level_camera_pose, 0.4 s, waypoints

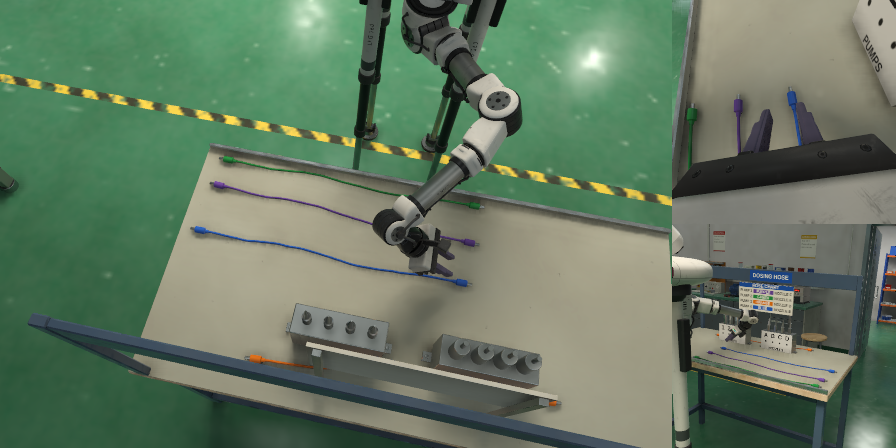R 288 1208 435, 70 70 -14, -19 0 -98, 34. Base. Camera 2149, 1 91 41, 100 -1 0
R572802359570570486481500402034 B500500500

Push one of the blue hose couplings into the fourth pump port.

R577807356570570485480500402034
